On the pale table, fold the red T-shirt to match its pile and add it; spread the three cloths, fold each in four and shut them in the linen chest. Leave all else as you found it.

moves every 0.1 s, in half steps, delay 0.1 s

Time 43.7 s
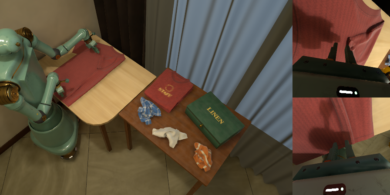C558 R338891509501600500562499421024e319857443 L398889623543589486568458440024e320850584

R500452500e486458505 L500452500e485454515
R500458500e492458502 L500458500e487454515
R500460498e494458500 L500460500e485454517
R498462498e492460500 L498464500e483454517
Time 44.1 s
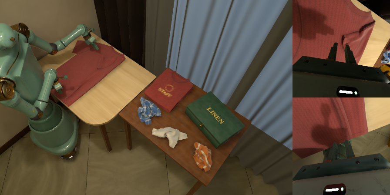C558 R338881509501600500562499421024e317848444 L398879623543589486568458439024e318839587

R498472500e482460501 L498472500e483454519
R500486500e484474503 Le483468519
hold
R500500500
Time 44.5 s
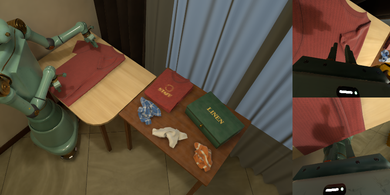C558 R337876509500600499562499421024e314842444 L398875623543589486568458439024e315833591

hold
hold
R509498484500494500500 L495496486502506502500
R520498463500488500503 L493496468504512506500
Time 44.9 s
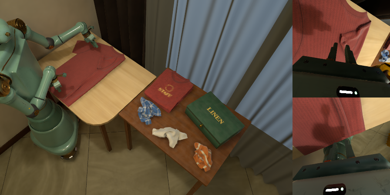C558 R338876509500600500562499422024e315842443 L398875623543589486567458439024e314833590

R535496440500482500500 L490496448508518510500
R546496424500474500500e529492431 L487496433511526512503
R552496417500472500500e531488424 L485496427511530512500
R556496419500472500500e525486429 L482496425511530514500
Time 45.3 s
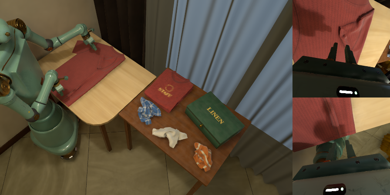C558 R345876498501600500572499430027e318842434 L396874613535592486561465429027e313835587

R554496423500472500500e521484437 L481498427511528514500
R556496423500470500503 L481496427511530514503
R557496427500472500500 L479496427511530514500
R557496429500472500500e498492466 L476498425511530514500
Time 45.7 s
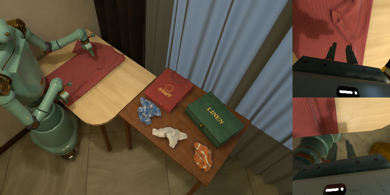C558 R357875481500600500585500448030e322838419 L392873597524596488547478414030e312837582

R557496431500472500500e489498482 L477498427511528514500
R557496435498472500503e492500490 L477498427511528514500
R559496437498472498500e500498494 L475498427511530516500
R559496439500472500500e508496496 L475498427511530516504
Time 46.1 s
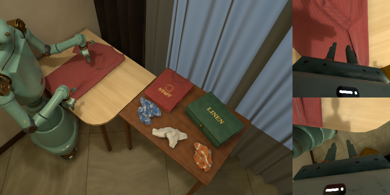C558 R369874466500600501594500467033e322837414 L387873582512599492529489405030e311839576

R559496443500472500500e514496499 L475498427511530514500
R562496447498472498500e520494503 L473498429511528512500
R564496449494470496500e526492507 L471500427506528508500
R564496449490468496500e528492509 L473500427502530504500
